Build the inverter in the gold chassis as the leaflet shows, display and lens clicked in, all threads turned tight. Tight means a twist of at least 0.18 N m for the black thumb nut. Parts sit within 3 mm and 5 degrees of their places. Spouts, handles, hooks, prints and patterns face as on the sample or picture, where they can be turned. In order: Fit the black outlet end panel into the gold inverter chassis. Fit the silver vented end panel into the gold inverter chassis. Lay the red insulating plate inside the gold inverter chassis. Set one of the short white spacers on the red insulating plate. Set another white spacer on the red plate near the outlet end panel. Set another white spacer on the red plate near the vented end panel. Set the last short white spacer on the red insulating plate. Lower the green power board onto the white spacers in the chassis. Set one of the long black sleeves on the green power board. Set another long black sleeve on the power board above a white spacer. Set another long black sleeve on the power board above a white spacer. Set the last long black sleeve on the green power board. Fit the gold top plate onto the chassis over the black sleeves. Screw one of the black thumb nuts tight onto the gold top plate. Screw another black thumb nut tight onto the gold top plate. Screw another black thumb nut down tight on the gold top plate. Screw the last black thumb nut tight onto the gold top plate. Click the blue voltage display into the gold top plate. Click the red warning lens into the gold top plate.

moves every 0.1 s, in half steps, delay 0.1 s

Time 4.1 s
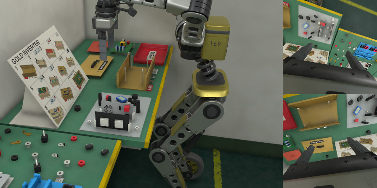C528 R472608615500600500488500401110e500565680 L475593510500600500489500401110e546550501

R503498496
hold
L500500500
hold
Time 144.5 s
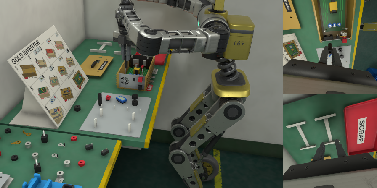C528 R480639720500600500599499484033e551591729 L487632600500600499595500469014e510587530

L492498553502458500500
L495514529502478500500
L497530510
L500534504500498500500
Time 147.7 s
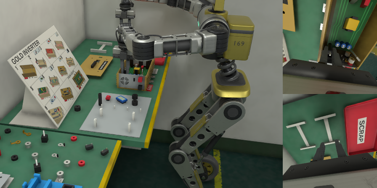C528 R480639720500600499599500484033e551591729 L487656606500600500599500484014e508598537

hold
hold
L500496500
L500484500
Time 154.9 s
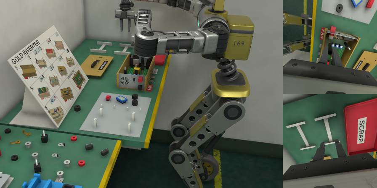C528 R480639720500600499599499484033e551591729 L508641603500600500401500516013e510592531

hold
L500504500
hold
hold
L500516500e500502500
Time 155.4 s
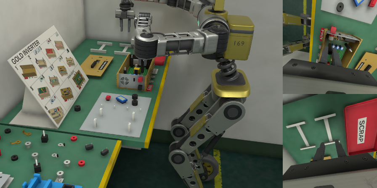C528 R480639720500600499599499484033e551591729 L508643603499600500401499516013e510593531

L500536500e500508500
Re498502500 L500550500e500522500
L500554500
L500544500
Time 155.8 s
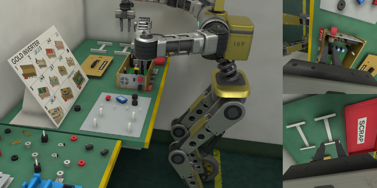C528 R480639720500600499599499484033e551591729 L508651603500600500401500516013e510597531

L500528500
hold
L500502500
hold
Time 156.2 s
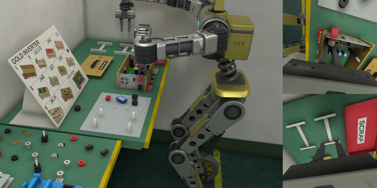C528 R480639720500600499599499484033e551592729 L508656603499600500401499516013e510599531

hold
L500500500500500500510
hold
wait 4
L500492500
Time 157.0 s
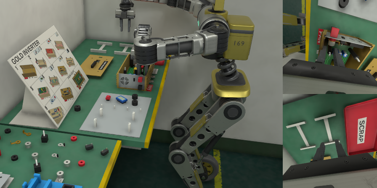C528 R480639720500600499599499484033e551592729 L508656603499600500401500516023e510599531

L500478500
L500460500
L498442500
L493446495500494500523
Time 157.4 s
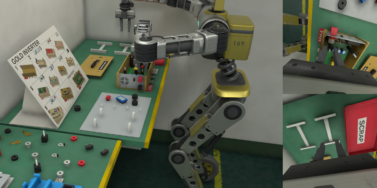C528 R480639720500600499599499484033e551592729 L508648603499600500401499516023e510595531

L484464484500486500500
L468480465500472498500
L447486444500456498500
L432486429500442500500
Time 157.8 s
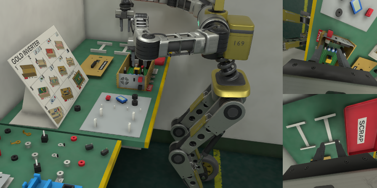C528 R480639720500600499599499484033e551592729 L499642593500600500401500490046e512593524

L422484420500434500500e528486448
L420484417500432500500
L420484415500432502500
L420486415498432500500
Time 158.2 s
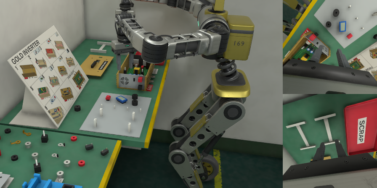C528 R480639720500600499599499484033e551592729 L483639577500600501415500447046e518591514

L418484415498432500500
L420484419500432502500
L422484420500434502500
L434490431500444500500
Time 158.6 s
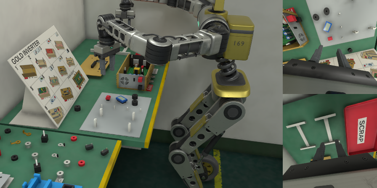C528 R480639720500600499599500484033e551592729 L466635559500600500452500412046e520590512

L450498449498458500500e497492506
L468510467498474500500
L484520484500488502500
L493524495500496502500
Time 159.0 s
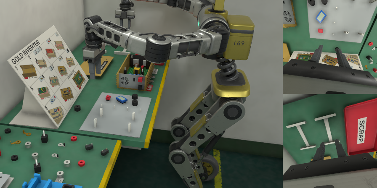C528 R480639720500600499599499484033e551591729 L458637551500600500473500404046e519590513

hold
L500504502
hold
hold
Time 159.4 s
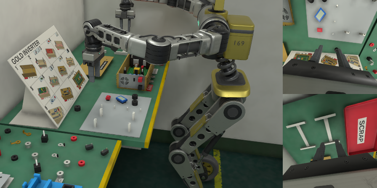C528 R480639720500600499599499484033e551591729 L458639551499600500474500404046e519591513

hold
L500500500 B504500502
B517500508
B532500515
B544501520
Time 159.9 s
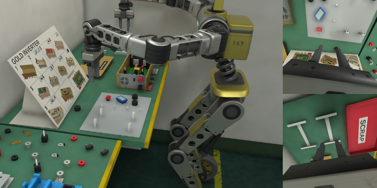C528 R475639718500600499599500486033e542591729 L455638549499600500475500403046e515591512

B547501522
L500500498 B541501519
B527500513
B511500505
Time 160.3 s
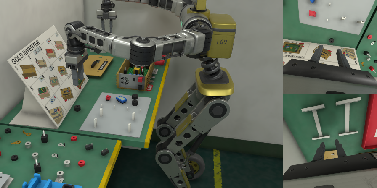C528 R449640712501600500600499492033e518591727 L439639542500600500481500402046e503591509

hold
hold
hold
hold
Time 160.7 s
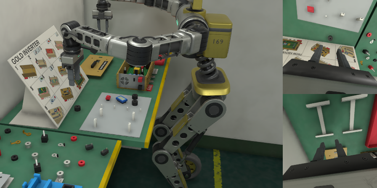C528 R448639712500600500600499492033e518591727 L439639542499600500481500402046e503591509

hold
R500500498
R499504484
R497510464
R494516434500502500500
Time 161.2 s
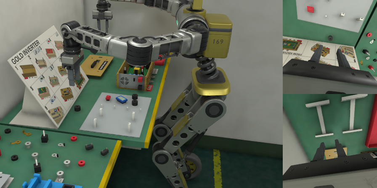C528 R448640708501600500600499492033e517592726 L439639542499600500481500402046e503591509

R491522408500504500500
R490528392500504500500
R492530386500504500500e457506459
R492528382500504500500
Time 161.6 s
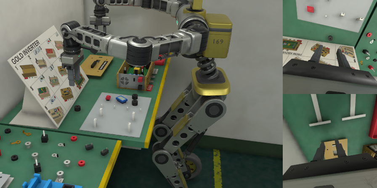C528 R446645689500600500599500489033e509594719 L439639542499600500481500402046e503591509

R490528382500506500500
R490530382
R492530388498504500500
R493536410
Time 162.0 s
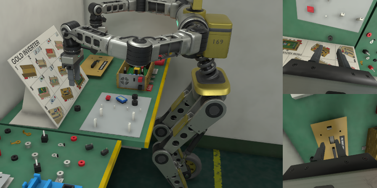C528 R444652660501600500599499485033e499597706 L439639542499600500481500402046e503591509

R494544436500502500500
R497544466500502500500
R500538486e496508490
R500522498e500506498
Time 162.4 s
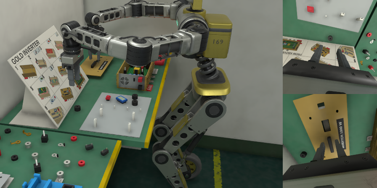C528 R443661651501600500599499484033e496601699 L439639542499600500481500402046e503591509

R500508500e500502500
R500502500
hold
hold
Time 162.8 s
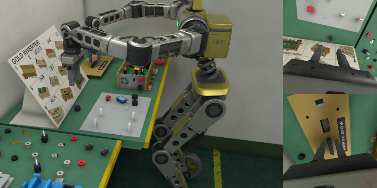C528 R443663651501600499599499484033e496602699 L439639542499600500481500402046e503591509

R500506500
R500512500
R500516502
R500514502500500502500
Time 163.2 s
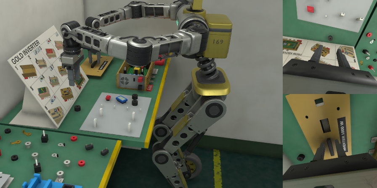C528 R443665651501600499599499484033e496603699 L439639542499600500481500402046e503591509

R500508500
R500502500
hold
R500500500500500500467
hold
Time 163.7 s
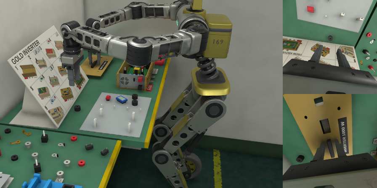C528 R443666651500600499599500484033e496603700 L439639542499600500481500402046e503591509

hold
hold
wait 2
R500484500
R500466500
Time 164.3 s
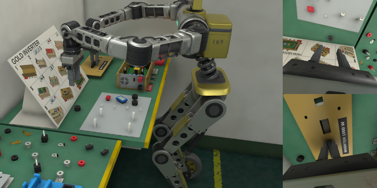C528 R443665651500600500599500484012e496603700 L439639542499600500481500402046e503591509

R498430500
R500402500
R498384500
R500380500
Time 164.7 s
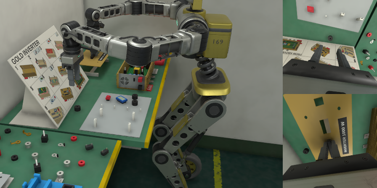C528 R443643652500600500599500484012e496595700 L439639542499600500481500402046e503591509

R500378500e500438494
R500380500e500436488
R502392500
R506410498
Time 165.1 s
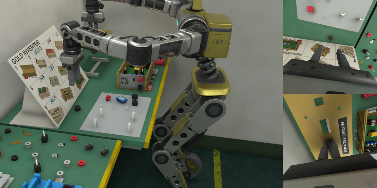C528 R443622652500600499599500484012e496583698 L439639542499600500481500402046e503591509

R518440491
R535472483e508474508
R559506472e515484524
R579526463e513500528
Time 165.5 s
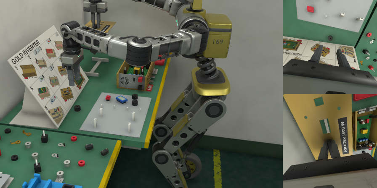C528 R450615648499600500599501484012e498577700 L439639542499600500481500402046e503591509

R593540457e511514528
R596544455e507516520
R598544453e502516510
R600544452e498514502
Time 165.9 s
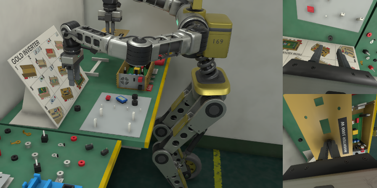C528 R471624638499600500599501484012e499580704 L439639542500600500481500402046e503591509

R600546452e494512494
R598544453
R592540455498498498500
R581536461
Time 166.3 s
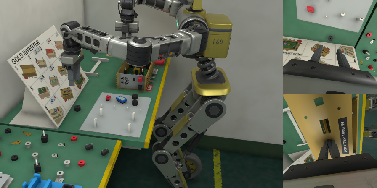C528 R492634628500600499599500484012e497583701 L439639542500600500481500402046e503591509

R555536472
R531536483
R514536494
R504532498e496532498
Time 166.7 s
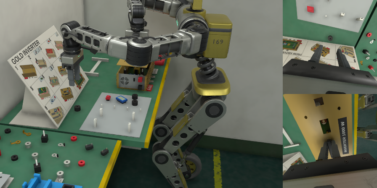C528 R500642624500600499599500485012e495587697 L439639542499600500481500402046e503591509

R500518500e498524500
R500506500e500506500
R500500500
hold
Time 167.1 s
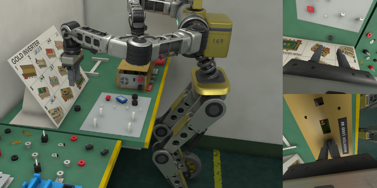C528 R501646624500600499599500485012e495591697 L439639542500600500481500402046e503591509

hold
hold
hold
R500504500
R500512500500502500500
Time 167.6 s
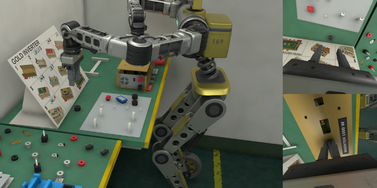C528 R500646624500600499599500485012e495591697 L439639542499600500481500402046e503591509

R500516500
R500516500
R500514498
R500512498
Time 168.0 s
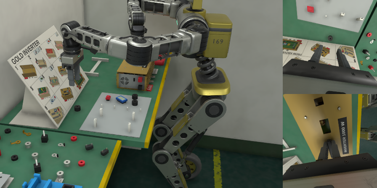C528 R500650624500600499599500484012e495593697 L439639542499600500481500402046e503591509

R500506500
hold
hold
R500500500500500500512 L500512500500494500500
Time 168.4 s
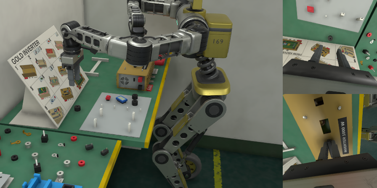C528 R500651624500600499599500484012e495594697 L439639542499600500481500402046e503591509

L502528500500488500500
L502552498500478500500
R500498500 L502570498500470500500
R500486500 L504582500500466500500
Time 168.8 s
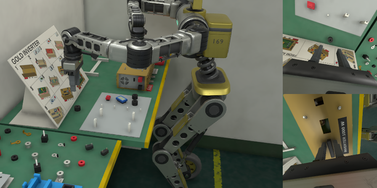C528 R500651624500600499599500484024e494593697 L439649542500600500497500400046e503595508

R500472502500500500522 L504580500500468500500
R498456504 L502560498500480500500
R492448508500504500500 L500538500
R479460523500512500500 L500518500
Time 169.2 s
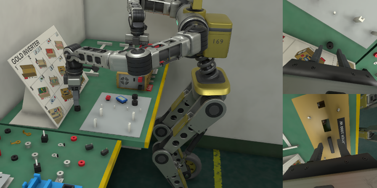C528 R499641626500600499598500482046e495589698 L440663541500600500512500401046e504601508

R465478539500520500500 L500506500
R446488558500528498500 L500502500
R430492572500536498500
R423492581500540500500
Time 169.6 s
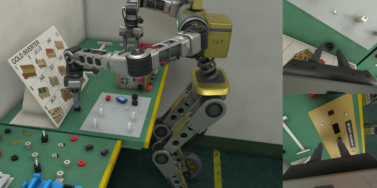C528 R488638637500600499593499463046e501588708 L440664541500600500512500401046e504601508

R421492585502540500500e536494549
R421492585502540500500e531492539
R421492583502542500500
R421492583500542502500
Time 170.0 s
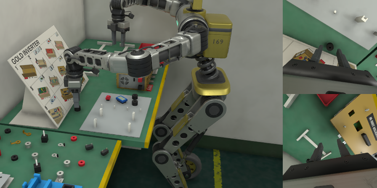C528 R469636658501600499574499433046e508588717 L440664541500600500512500401046e504601508

R421492583500540502500
R425492581502540500500
R429494575502538500500
R442500560502530500500
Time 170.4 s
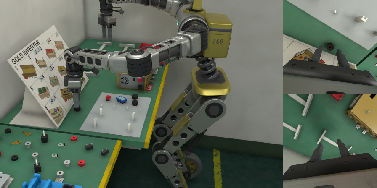C528 R453635675501600499552499415046e509588719 L440664541500600500512500401046e504601508

R459508543500520502500
R477518523500512502500
R488522510
R496518502
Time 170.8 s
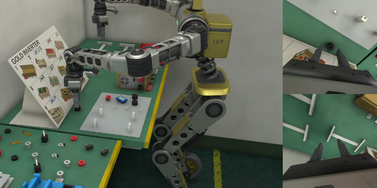C528 R448639679500600499545499411046e509589719 L440664541500600500512500401046e504601508

hold
R500502498
hold
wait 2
L498514500
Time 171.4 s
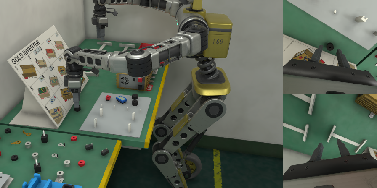C528 R448639679500600500545500411046e509590719 L440664541500600500512500401046e504601508

L498526500
R500500500 L500532498e500506502
L500528498
L500516500
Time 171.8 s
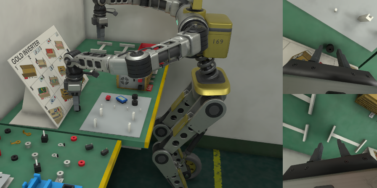C528 R448639679500600500546500411046e509590719 L440669541500600500512500401046e503603509

hold
L500502500
L500500500500498500460
L500500500500498500460
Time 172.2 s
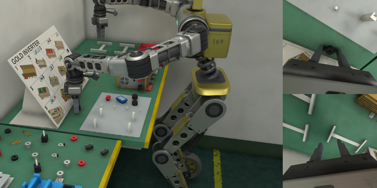C528 R448639679500600500546500411046e509590719 L440671541500600500513500401034e503603509

L500500500500500500466
hold
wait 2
L500484500
L500464500
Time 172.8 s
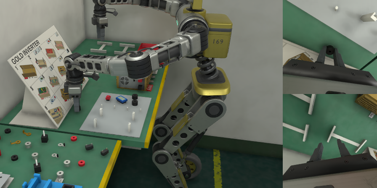C528 R448639679500600500546500411046e509590719 L440670541500600500513500401024e503603509

L502442504
L506428510500498500500
L519438525500494500500
L536458547500490500500
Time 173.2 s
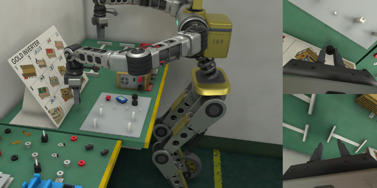C528 R448639679500600500546500411046e509590719 L441657543499600500514500401024e504598508

L553474572500484500500e500484498
Re498492498 L565480590500480500500
L569482596500478498500
L571482598502478498500
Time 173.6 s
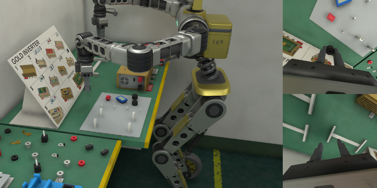C528 R448639679500600500545500411046e509589719 L453652559499600499526500403024e503595508

L571484600502478500500
L571482600502478500500
L571482598500478498500
L571482598500478498500
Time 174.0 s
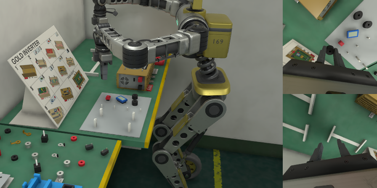C528 R448639679500600500546500411046e509589719 L470647583499600500543500410024e497595516

L571484600502478500500
L571484598502478500500e463488575
L571484598500476500500
L571486598500476500500
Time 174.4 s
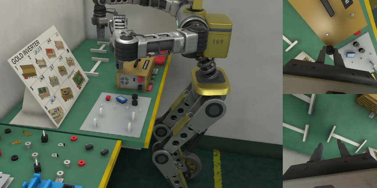C528 R448639679500600500546500411046e509589719 L484644602499600500556500417024e489593533

L571488598502478500500
L571488598502478498500
L571490600502478498500
L571490598502478500500
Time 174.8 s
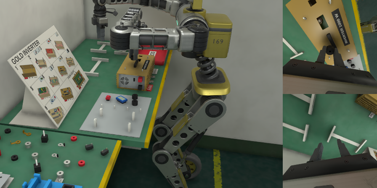C528 R448639679500600500546500411046e509589719 L502641626500600500570500429024e485591557

L565490588500480500500e510482604
L555494574500482500500
L536506551502488500500
L519520527502494500500
